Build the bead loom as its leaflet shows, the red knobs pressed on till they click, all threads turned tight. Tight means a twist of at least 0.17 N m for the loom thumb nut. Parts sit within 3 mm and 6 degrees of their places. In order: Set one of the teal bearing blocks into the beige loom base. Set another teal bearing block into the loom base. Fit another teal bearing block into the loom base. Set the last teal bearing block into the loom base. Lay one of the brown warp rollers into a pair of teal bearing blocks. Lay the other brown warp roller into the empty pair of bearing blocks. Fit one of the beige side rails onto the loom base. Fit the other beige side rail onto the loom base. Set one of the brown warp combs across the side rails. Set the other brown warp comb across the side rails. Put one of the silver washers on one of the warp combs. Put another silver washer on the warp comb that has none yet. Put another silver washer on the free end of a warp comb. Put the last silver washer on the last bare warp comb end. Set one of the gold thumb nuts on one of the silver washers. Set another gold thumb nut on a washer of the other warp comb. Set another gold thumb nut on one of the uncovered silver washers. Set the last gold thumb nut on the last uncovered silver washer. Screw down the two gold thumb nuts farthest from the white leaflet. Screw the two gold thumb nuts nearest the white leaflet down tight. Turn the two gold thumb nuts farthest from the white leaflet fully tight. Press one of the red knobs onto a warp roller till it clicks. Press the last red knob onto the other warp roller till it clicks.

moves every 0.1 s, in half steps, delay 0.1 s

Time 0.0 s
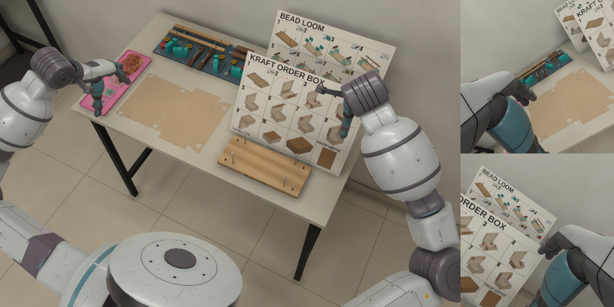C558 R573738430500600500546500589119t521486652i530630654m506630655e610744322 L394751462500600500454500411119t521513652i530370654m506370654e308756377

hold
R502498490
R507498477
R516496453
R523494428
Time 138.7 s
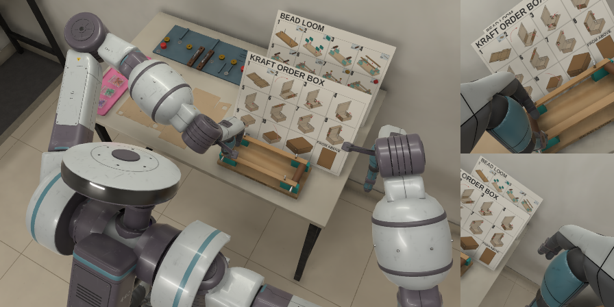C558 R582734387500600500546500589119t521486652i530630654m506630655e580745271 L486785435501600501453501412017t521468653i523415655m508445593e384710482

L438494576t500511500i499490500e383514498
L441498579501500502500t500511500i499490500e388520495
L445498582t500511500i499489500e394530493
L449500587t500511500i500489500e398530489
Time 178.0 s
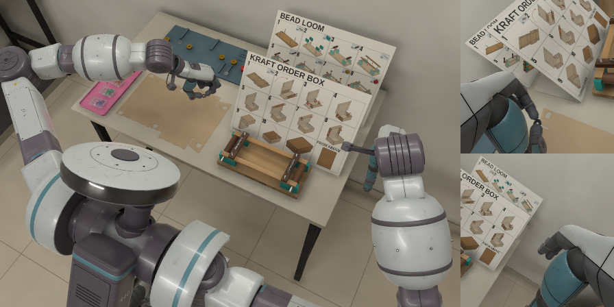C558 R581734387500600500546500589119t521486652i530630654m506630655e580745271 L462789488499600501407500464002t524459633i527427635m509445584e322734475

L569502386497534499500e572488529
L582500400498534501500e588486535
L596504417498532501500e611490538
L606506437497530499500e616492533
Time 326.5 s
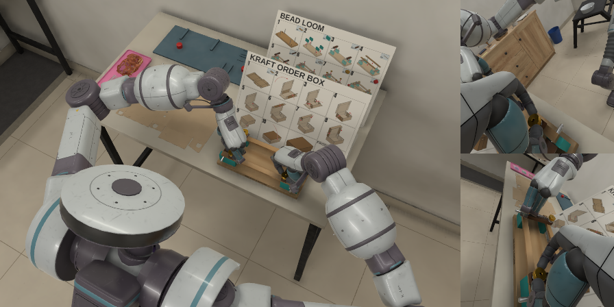C558 R530795412501600500450501587008t525539633i526579635m508555580e593769293 L487796434501600500451500587007t524461633i526420635m509445579e370769471

R500500500500470500500t500500499i500501500 L499500503501468502500t500500499i500499500
R499500503500426500500t501499500e501510527 L497500504501426502500i500498500e429484494
R497500504502408499500i500501500e499528553 L495500503501408502500t500500499
R499500503501406502500t500499500e495550575 L496500502502406499500t500501500
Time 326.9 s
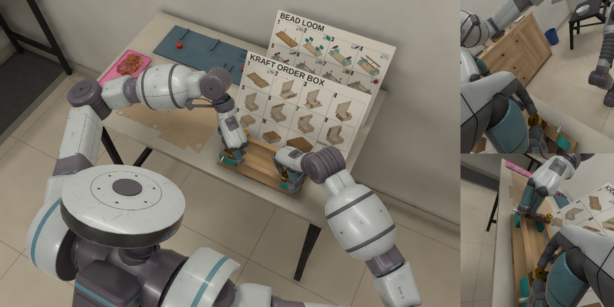C558 R530795412501600500441501581010t524538633i526581635m508554580e593770294 L487796434499600500441499581009t524462632i526419635m509446580e367768471

R498502501498408501500 L496502502501408497500
R497500504498410501500 L498502501501412497500t500500501
R496498502500412500500m500500512 L498500501501414497500i500502500m499499513e469490494
R496500500500412500500t500502499i500497499 L497500499502412499500i500501500e500534496
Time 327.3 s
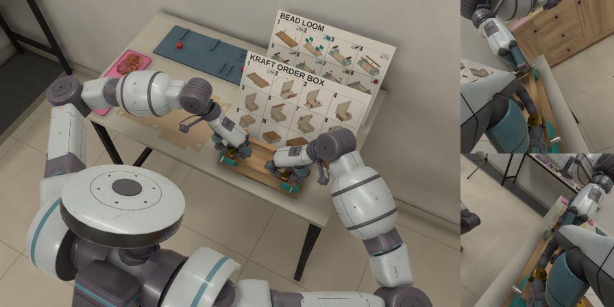C558 R529795412500600501405500530011t524537633i526582635m508554580e592779310 L486796435498600500405498530010t524463633i526418635m509446580e354763470

R496500500499414498500t500505498i500495498m500501505 L499500498502414499500t500497499i500503499m500499507e529578496
R497500504496460497500t501508497i501493497m500500496 L500500500501460497500t501494498i501506498m500500497e520572494
R502500504497522499500t500507498i501494498m500500496 L501500502501522497500t501493497i501507497
R504498498497568499500m500500496 L500498500502566499500t501493497m500500496
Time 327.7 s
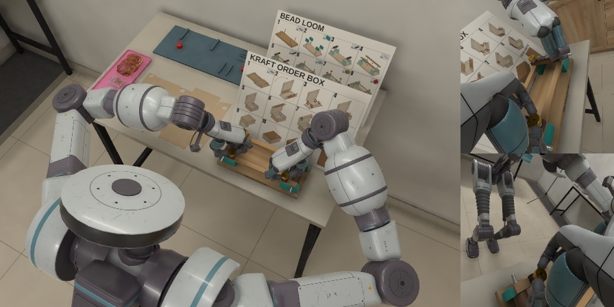C558 R529795412499600502402499480008t525538632i526579634m509554590e589782326 L486796434499600499402499480009t524462633i526420635m508446592e356773469

R503498496499584498500t500505499m500500496 L501498497502584499500i501506498m500500496
R504500498500590500500t501505498m500500496e515470399 L502498499499592498500t500494498m500500496
R502500499500596500500t501506498i501494498m500500496 L503498501499596498500i501507497m500500496
R504500498501598502500t501507498i501493498m500500496 L504498500500596500500t500494498i501508497m501500496
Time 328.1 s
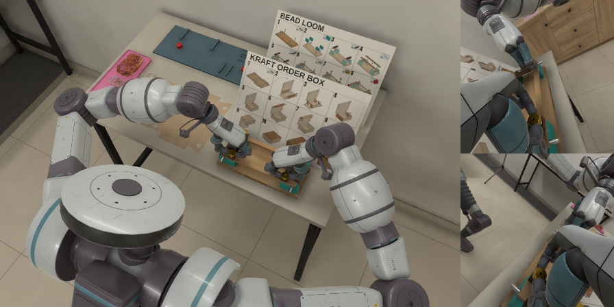C558 R529795412501600500406501533007t524540632i526579634m509554583e592778310 L486796435499600501406499534006t525460632i526420635m508446585e357775468

R501500497503594501500m500501497 L504498498500594500500m501500496
R502500499503588501500t501505499i501495499m500501499 L504498498498588501500t500496498i501505498m500500498e583504508
R500500500502572499500t500501499i500499499m500500501 L502498499501572502500t500499499i500501499m499500501
R500500500502554499500t500500499i500501500m500499502 L502498499501554502500t501500500i500499500m499500503
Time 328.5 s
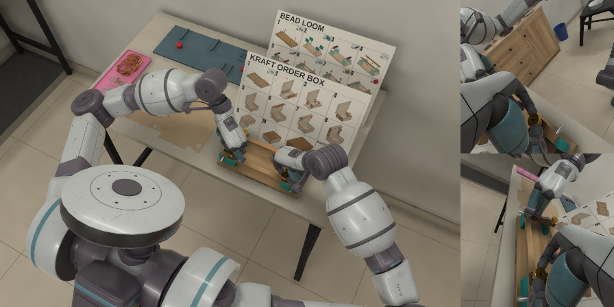C558 R530795412501600499440501580007t524540633i526579634m509555579e593772295 L487796434501600500440500580006t524460633i526420635m509446580e371779470

R500500500503530501500t500500499 L502500499501530502500t501500500i500499500
Rt500500499i500501500 Lt500501500i500499500m500500501
Ri500501500 L500500500i500499500
hold
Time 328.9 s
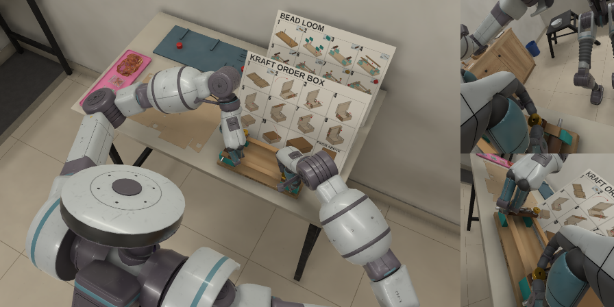C558 R530795412500600500469500595009t524538632i526580635m509554581e593771292 L487796434500600500469500595009t525461633i526419635m508446583e379779470

Rt501500500 Lt499500499
hold
R498502501499494498500i500499500 L499502498500494500500i500501500
R498502501499464498500 L499502498500464500500
R498500501500430500500 L496500502500430500500t500499500e430494496
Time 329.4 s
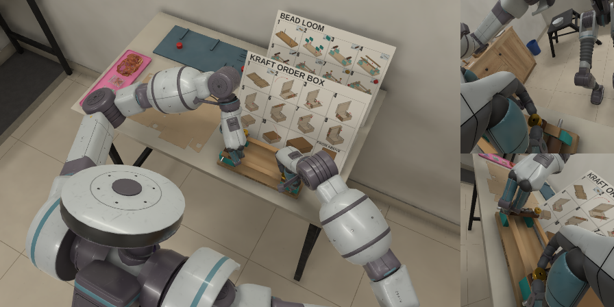C558 R530795412501600500465500594010t525537632i526580635m509554581e593771292 L487796434500600500465500594010t524462632i526418635m508446583e379778470

R501498502501410502500t500501501 L496500505500410500500
R501500502500404500500 L495500503500404500500
R499502503498404501500 L496502502499404498500t501499500
R497500504498404501500i500499499 L496500502501406497500
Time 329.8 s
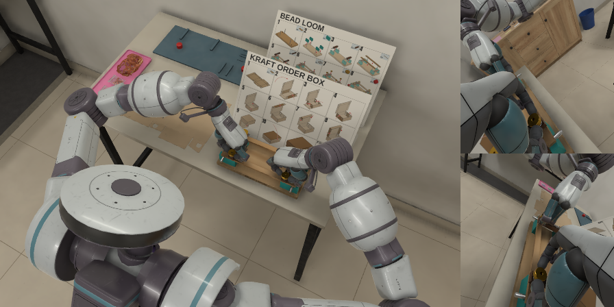C558 R529795412501600501417500556010t525538633i526581635m509554581e593775300 L486796434498600500417498556009t524462632i526418635m508446583e364777469

R497500504498406501500i499500500m500500512 L497502499501406497500t500502501m500500510e462498493
R496498502499404498500t500502499i500498500m500500511 L498500496502406499500t500499500i500503499m500500509e502548490
R496500500499406498500t500505498i501495499m500501504 L499500498502408499500t500496499i501506498m500499503e543596484
R498500501497456499500t500508497i501492497m500500496 L498500501501454497500t500493497i501508497m500500496e536586483
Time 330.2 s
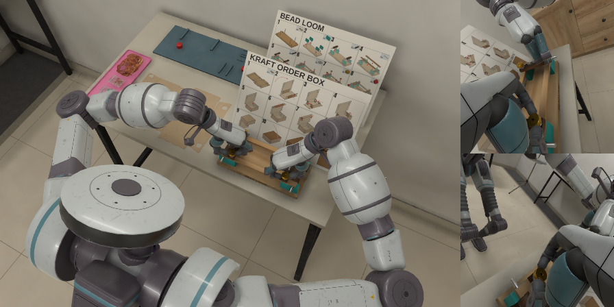C558 R529795412500600502400499501009t525538633i526580635m509553591e590782319 L486796434498600500400498502009t524462633i526419635m508446591e357778468

R501500502497520499500 L501500502501518497500t501493497
R504498498497570499500m500500496 L500498500502570499500m500500496
R504500498497590499500i501495498m500500496 L501498502502592499500t501493498i501506498m501500496
R504500500500600500500t501505498i501496499m500500496 L503500501500600500500m501500496
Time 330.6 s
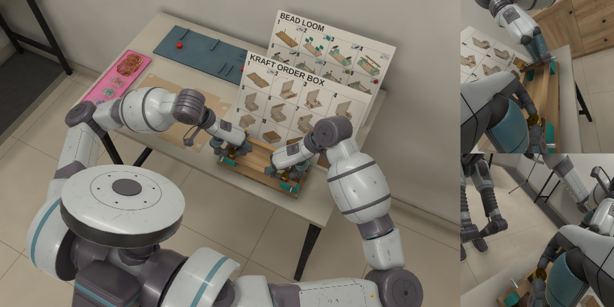C558 R529795412500600501400500502007t524539633i526578634m509554586e590782320 L486796434499600500400499502007t525461632i526421634m508446586e361789465

R504500498500602500500m500500496e512462390 L503498501500602500500m500500496
R503500496503602501500m500500496 L503498501498600501500
R503500496503596501500m500501497 L504498498498596501500t500496498i501506498m500499497e574486511
R502500499503584501500t500503499i500497499m500501500 L504498498498584501500t500498499i501504499m500500499
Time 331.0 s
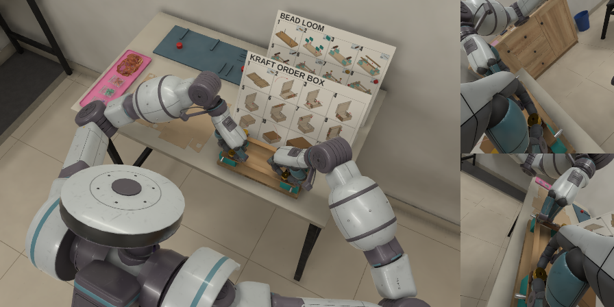C558 R529795412501600500431501572007t524539633i527579635m509554580e593775300 L487796434500600501431500572007t525460632i526420635m509446581e369790466

R500500500503568501500t500501500i500499500m500500502 L502498499500568500500t500499500i500501500m500500501
R500500500502532499500t500499500i500501500 L502500499500530500500t500500499i500499500
R500500500500474500500 L500500500501474502500t500501500
R499500503500428500500t500499500i500501500 L497500504501428502500i500499499m500500501e432492500
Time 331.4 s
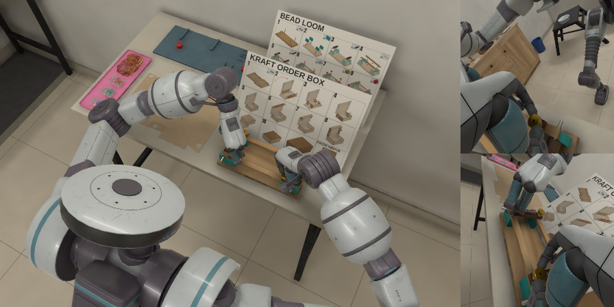C558 R530795412501600500460500592009t524538633i526580635m509554582e593772293 L487796434501600500460500592009t525462633i526420635m509445581e381789467

R499500503501408502500i500501500 L496500505501408502500
R499500503501402502500 L495500503500402500500i500499500
R499500503500400500500 L496500500499400498500
R497500504500400500500i499500500m500500503 L497500499501400497500t500501500i500499500m500501503e451512490
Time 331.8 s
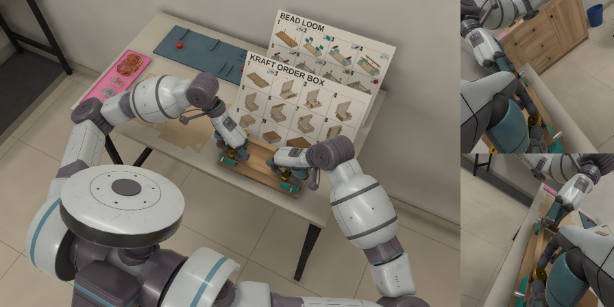C558 R530795412500600501413499550011t524537633i526582635m509554582e592777302 L486796434498600500414498550010t525462633i526418635m509446582e367787467

R495500503499398498500t500501500i499499500m500500511 L497502499501398497500t500499500i500502500m500500511e496554480
R496500500497396499500t500504499i500496499m500500508 L498502501501396497500t500496499i500505499m500500507e522560482
R496500502497432499500t501507498i501493498m500501501 L500500500501432497500t500493497i501508497m500499499
R499500503497498499500t501508497i501493497m500500496 L500498500502498499500t500493497m500500496
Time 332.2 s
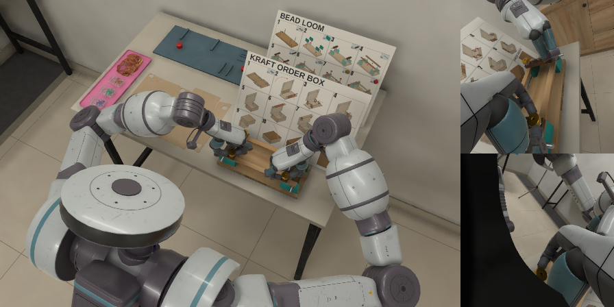C558 R529795412499600502401499483009t524538633i526580635m509554590e590783323 L486796434499600499401499483008t524462633i526420635m509446590e364794464

R502500499497558499500m500500496 L502498499502558499500t501492498m500500496
R503498496497588499500t500505498i501495498m500500496 L502498499502590499500t501494498i501505498m500500496
R504498498500600500500m500500496 L502498499499600498500t501493498i501506498m500500496e513486507
R504500498500606500500t501506498m500500496 L504496498499604498500m500500496
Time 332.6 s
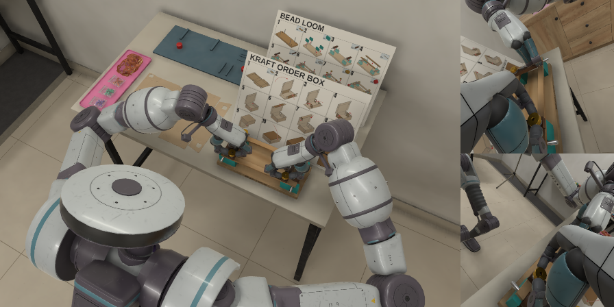C558 R529795412500600500403501523007t524539633i526579634m509554585e591782317 L486796435499600501403499524007t524460633i526420635m509446584e364795464

R503498496502606499500i501495498m500500496 L504496498500604500500m500500497
R501498497503598501500 L503498496500600500500m500499497
R501498497503586501500t500504499i500496499m500500499 L504498498498588501500t501497498i501504498m500499499
R499498498503570501500t500501500i500499500m500500502 L501498497498570501500t500499500i500501500m500500501
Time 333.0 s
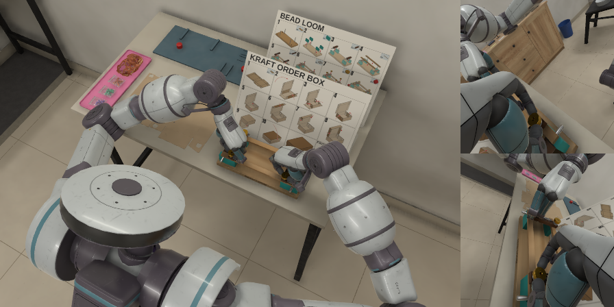C558 R530795412500600499442501581007t524539633i527579634m509554580e593776298 L487796434501600501442500582007t524460633i526420635m509445580e375793465

Rt500499500i500501500 Lt500501500i500499500m500501502
R498500501502480499500e501498502 L498498501501480502500
R498500501502432499500t501499499i500501499 L497500504502432504500t500500499i500499499
R499500503500408500500i500501500 L496500505501408502500t500500499i500499500
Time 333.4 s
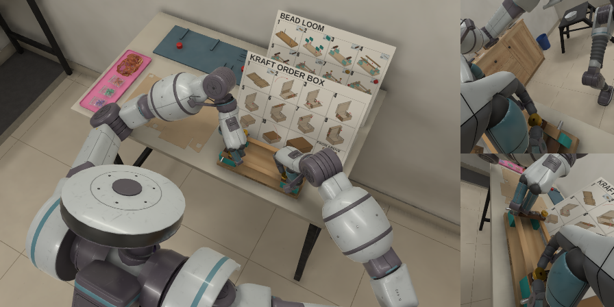C558 R530795412501600500450500587010t524538633i526580635m509554582e593773294 L487796434500600500450500587009t524462633i526418635m509446581e381793466

R499500503501402502500e494546578 L495500503502400499500e414494496
R499500503499398503500 L496502502501398497500
R496500502498396501500 L498502501501396497500e448508491
R495500503499394498500 L497502499501396497500
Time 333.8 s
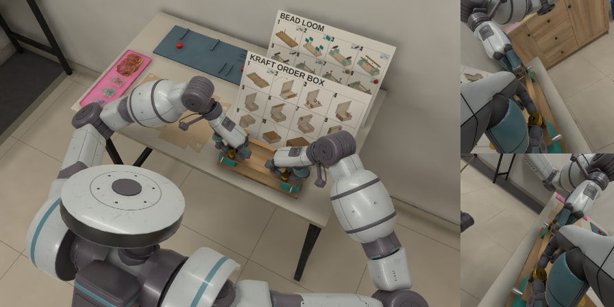C558 R529795412500600501410499544011t524537632i526581635m509554582e592781307 L486796435498600501410498544010t524462632i526417635m509446581e366792465

R495500503499394498500 L497500499501394497500
R496500502497416499500e481510596 L497498499501416497500i500501500
R498498501497456499500t500499501i500499500m500500502 L502498499501456497500
hold
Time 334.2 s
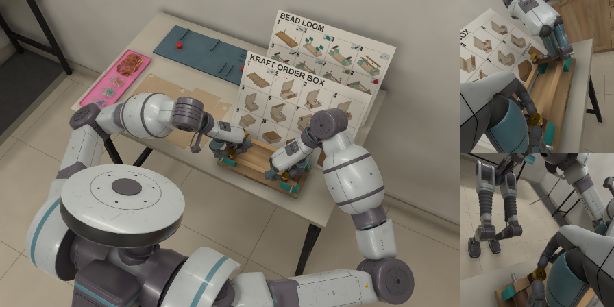C558 R529795413499600502404499473011t524537633i526581635m509554582e588786328 L486796435499600499404499473010t524463633i526418635m509446581e364792465

Lt501500501
Rm500500501
Rm500500509 Lt500501500i500503500m500500512
R500500500500502500500t500503499i500498500m500500508e505488493 L500500500500502500500t500499499i500502499m500500511
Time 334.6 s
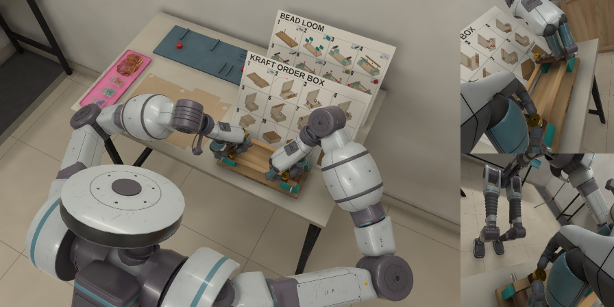C558 R528795412499600501404500471011t524536633i526581635m509554585e587785330 L486796434500600500404500472011t524463634i526419635m509446582e365792465

R500500500500518500500t500501500i500499501m500500506e511482474 L501500497500518500500t501496498i501504498m500499505
R502500499500542500500t500501499i500499500 L501500497500542500500t501493497i501505497m500500496
R504500498500566500500t500504498i500497498m500500498 L502500499500566500500t501495499i501504499e482490500
R505500497500586500500t501507497i501494497m500499496 L502498499500584500500t500496499m500500496
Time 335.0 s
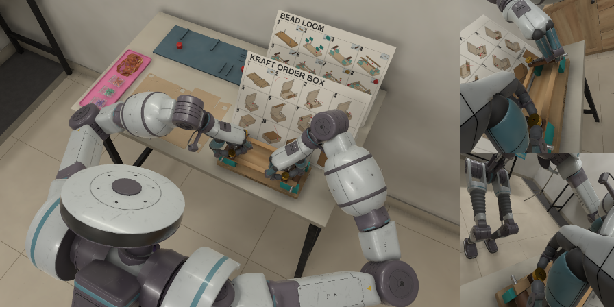C558 R529795413500600500400500490010t524537633i526580635m509554593e589783326 L486796434499600500400499491007t524462632i526421634m509446588e363792465

R505500497500598500500i501493497 L502498499500596500500t501495498i501505498m500500496
R503500496501604502500t501506498m500500496 L504500498497604499500i501506497m500500496
R503500496503604501500i501493498m500500496e509460393 L504498500497604499500m500500496
R503498496503598501500t501506498m500500496 L504498498500598500500t500494498i501507498m500500496e570484513
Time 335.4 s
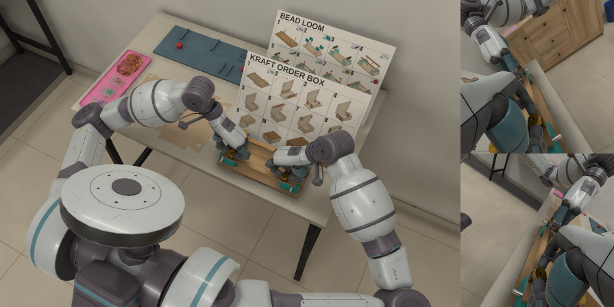C558 R529795412501600499417501556007t524539632i526578634m509554587e592779307 L487796434500600500417500556007t525461632i526421634m509446583e366792465

R501498497503588501500t501504499i501495499m500500498 L503498496500588500500t500496499i501505499m500500499
R501500497503572501500t500501500i500499500m500500502 L501498497500572500500t500499500i500501500m500500502e563482507
R499500498503542501500t500499500i500500499 L502500499501542502500t500500499i500500499
R500500500503486501500i500501499 L500498500501484502500t500500499i500499499
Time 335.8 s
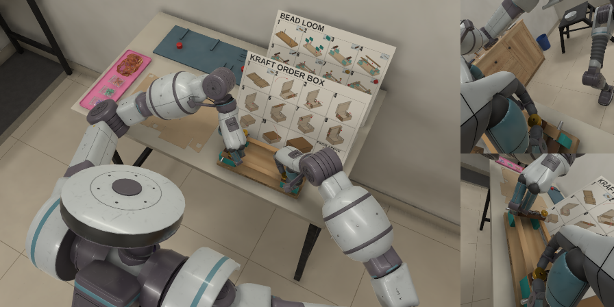C558 R530795412500600499460501592008t524538633i526579635m509553586e593772294 L487796434501600500461500592008t524462633i526421635m509446582e379790467

R500500500502436499500 L497500504501436502500t500501499i500499499
R499500503502410499500 L496500505501410502500i500499500
R496498502500402500500 L495500503500402500500
R499500503498402501500 L496500502499398498500
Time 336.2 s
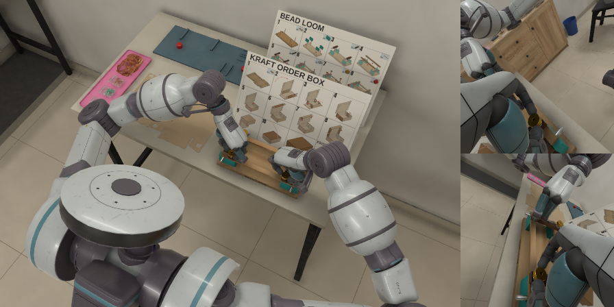C558 R529795412501600501425500566009t524537633i526581634m509553587e593775297 L487796434498600501426498567010t524463632i526419634m509446583e372789467

R497500504498400501500i500499500 L496502502501400497500e443500491
R496500502500400500500t500501500m500501506 L497502499502400499500t500500501i500500501m500500510e489544483
R496500500500398500500t500505499i500497499m500501503 L497502499502398499500t500497500i500503500m500500508e519560481
R496500502497422499500t501508497i501494498m500501498 L500502500501420497500t501493498i501506498m500499501
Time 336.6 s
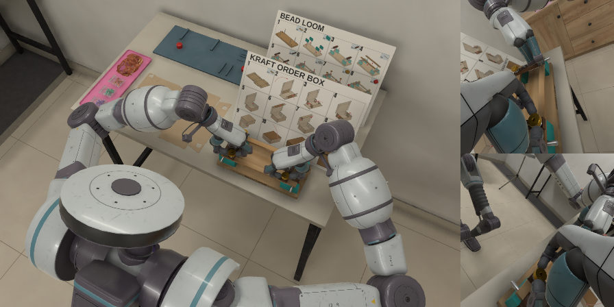C558 R529795412500600502401499511009t524537633i526580634m509553589e591782316 L486796434498600500401498512010t524463632i526419635m509446586e363791465

R499500503496486497500t501508497i501494498m500500496 L500498500501484497500t501492497i501507497m500500496
R500500500496548497500i501494498m500500496 L502498499501546497500m500500496
R504500498497586499500m500500496 L502498499502584499500t501492498m500500496
R504500498500598500500m500500496 L502498499502598499500m500500496e511488508
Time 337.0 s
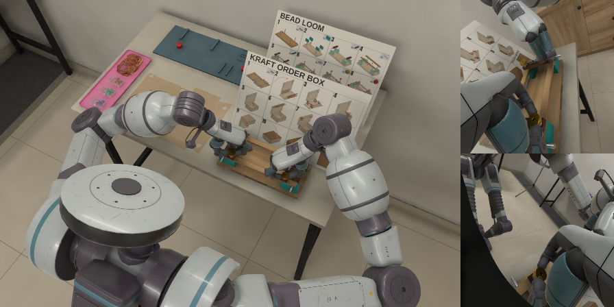C558 R529795412500600501400500502007t524539632i526579634m509554586e590783322 L486796434499600500400499502007t524461632i526421634m509446586e365796463

R504500498500606500500m500500496 L503498501499604498500i501506498m500500496
R503500496500606500500 L504498500497606499500i501507498m500500496
R502500499500602500500m500500497 L504498498498600501500
R502500499503590501500t500505499i500496499 L504498498500590500500t500496498i501505498e576488507
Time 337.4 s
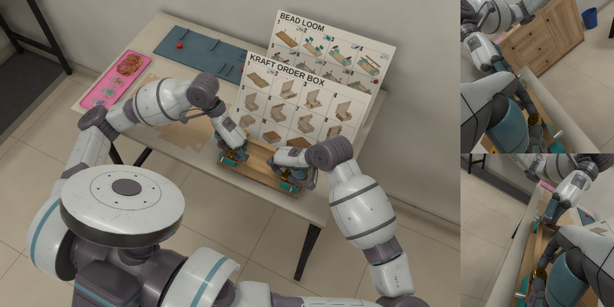C558 R529795412501600499427501568007t524540632i526579634m509554582e592778302 L487796434500600500427500569007t525460633i526421635m509446581e370795465

R502500499503574501500t500501500i500499500m500500501 L504498498500574500500t500499499i500501499m500500501
R500498500503546501500t500500499i500501500 L502498499501546502500t500500499i500499500m500500502
R498500501502492499500t500500499 L500500500502490504500t500500499
R498500501502440499500t500500499i500501500 L499500503502440504500t500501500i500499500
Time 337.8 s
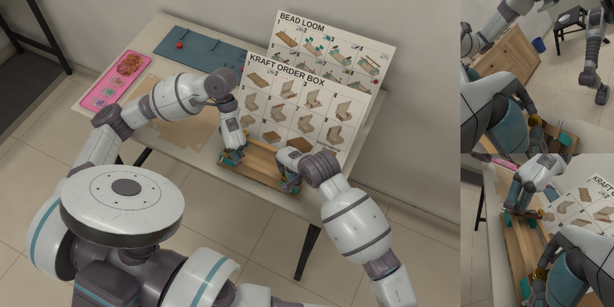C558 R530795412500600500462500592009t524538633i526580634m509554582e593773293 L487796434501600500462500593009t525462633i526420635m509446581e383793465

R499500503500410500500 L496500505501412502500i500499500
R499500503500402500500 L495500503500402500500
R499500503500398500500 L495502503499398498500
R496500502500396500500i500500499 L496502500501398497500e452522487
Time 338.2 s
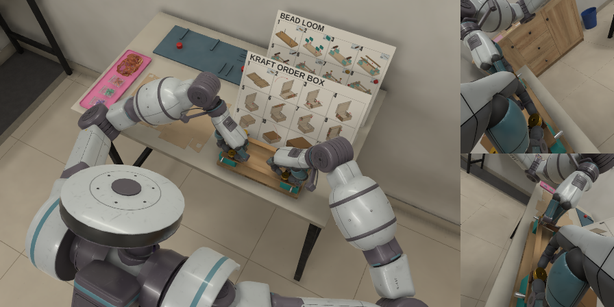C558 R529795412501600501421500561010t524538632i526581634m509554582e592778301 L487796434498600501421498561010t525463633i526419635m509446582e371793465

R495500503498396501500t500500501i500499500m500500511 L497502499502396499500m500500511e488546481
R495500503498394501500t500503500i500497500m500500509 L499502498502396499500t500497499i500503499m500500510
R496498502497420499500t501507498i501494498m500500502 L500500500501420497500t500494498i501506498m500499503
R498498501497484499500t501508498i501493498m500500496 L500498500501484497500t500492497i501507497m500500496
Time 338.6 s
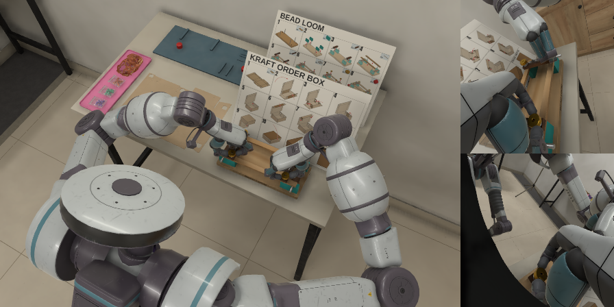C558 R529795412499600502401499486009t524538633i526580635m509554590e589785322 L486796434499600499401498486009t524463633i526420635m509446591e367799463

R500498500497546499500 L501498497502546499500t501492497e488492502
R504498498497584499500t500508497m500500496 L502498499502584499500m500500496
R505500497500598500500m500500496 L502498499502600499500i501506498m500500496e503474510
R504500498502606499500i501494498m500500496 L504498498499606498500m500500496
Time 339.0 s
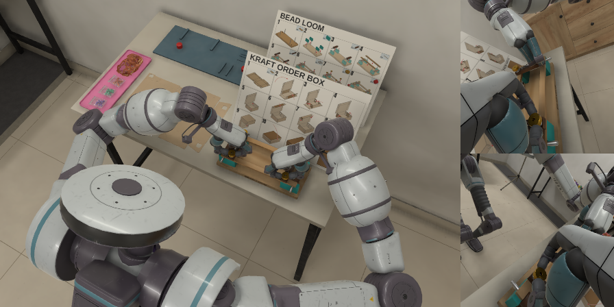C558 R529795412500600500402500520007t524540633i526579634m509554585e590784318 L486796434499600500402499520007t524461633i526421634m509446585e365797463

R503498496502606499500t501506498i501494498m500500496 L504496498500606500500m500500496
R501498497503600501500i501495498e507460410 L504498498498600501500
R501500497503590501500t501504499i501497499 L504498498498590501500t501496498i501505498
R500500500503572501500t500501500i500499500m500500501 L501498497500572500500t500499499i500502499m500500501
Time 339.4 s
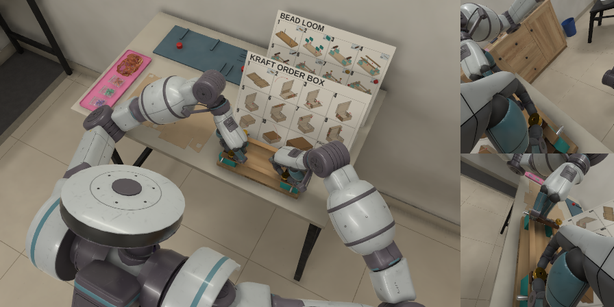C558 R530795412501600499439501579007t524539633i526579634m509554580e592777298 L487796434500600500440500580007t524461633i526421635m509446581e375795465

R500500500503552501500t500500499i499500500m500500502 L499498498501552502500t500501500i500500499m500500502
R498500501503528501500t500500499i499501500 L500498500501528502500i500499500
R498500501500510500500t500500499i500501500 Lt500501500
R498500501500502500500i500501500 Li500499500
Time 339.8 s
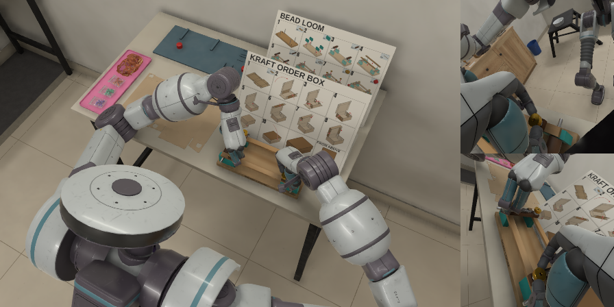C558 R530795412500600500467500594009t523538633i526580635m509554582e593774293 L487796434500600500468500595009t524462633i526419635m509446582e385794465

Rt501500500
L500500500500500500500
hold
L499502498500502500500
R500500500500494500500 L499502498500494500500e490494503
